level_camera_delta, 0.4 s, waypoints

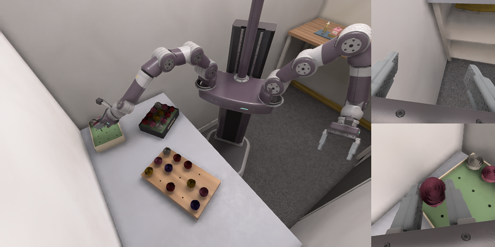R -489 724 622, -82 58 3, 5 1 100, 34. L 606 728 420, -37 65 -66, -62 35 70, 94. Base. Camera 904, -4 77 64, 100 5 0

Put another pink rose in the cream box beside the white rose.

R422539559500515501498 L500500500500500500500
